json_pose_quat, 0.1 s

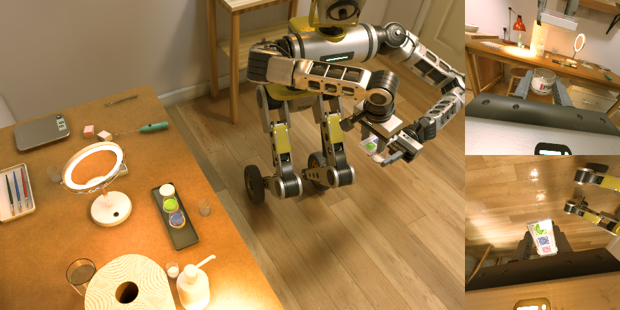R 476 -60 967, -8 23 -97, -94 -34 0, 41. L 454 -2 867, 34 -94 0, -94 -34 0, 39. Base. Camera 1067 -591 1706, -65 16 -75, 25 97 0
{"right": {"position": [0.476, -0.060, 0.967], "rotation": [0.070, -0.813, 0.569, 0.101], "gripper": 0.041}, "left": {"position": [0.454, -0.002, 0.867], "rotation": [0.407, 0.579, -0.406, 0.578], "gripper": 0.039}, "base": [0.000, 0.000, 0.000]}

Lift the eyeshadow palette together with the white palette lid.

{"right": {"position": [0.476, -0.061, 0.967], "gripper": 0.031}, "left": {"position": [0.454, -0.002, 0.868], "gripper": 0.001}, "base": [0.000, 0.000, -0.110]}
